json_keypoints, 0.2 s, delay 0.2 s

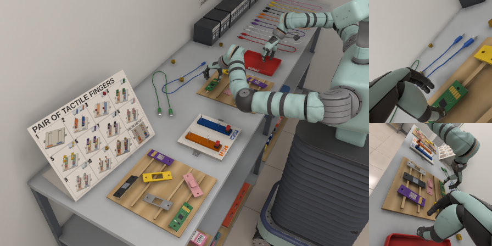R 449 -236 951, 0 0 -100, 50 86 0, 16, tips 13 19 105, 13 59 105, 6 37 62. L 634 -9 904, 3 0 -100, -100 1 -3, 41, tips 13 -13 104, 18 -66 105, 3 -66 105. Base. Camera 87 1226 1847, 36 -64 -68, -86 -50 1
{"right": {"points": [449.0, -236.1, 1071.3, 439.9, -251.7, 951.3, 458.2, -220.4, 951.3], "thumb": [12.5, 19.2, 104.5], "index": [12.5, 59.5, 104.9], "middle": [5.6, 36.7, 62.2]}, "left": {"points": [630.5, -9.6, 1024.0, 603.7, -9.1, 903.2, 664.2, -9.6, 905.0], "thumb": [12.9, -12.9, 104.2], "index": [17.6, -66.0, 105.1], "middle": [3.2, -66.0, 104.9]}, "base": [0.0, 0.0, 0.000]}

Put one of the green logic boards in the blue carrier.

{"right": {"points": [448.9, -235.9, 1071.3, 440.0, -251.4, 951.3, 458.0, -220.5, 951.3], "thumb": [12.9, 19.5, 104.1], "index": [12.4, 59.3, 104.9], "middle": [5.6, 36.4, 62.1]}, "left": {"points": [630.0, -9.0, 1008.0, 603.1, -8.5, 887.2, 664.0, -9.0, 888.9], "thumb": [13.1, -12.6, 104.2], "index": [17.5, -66.3, 105.1], "middle": [3.2, -66.3, 105.0]}, "base": [-0.1, -0.2, 0.000]}
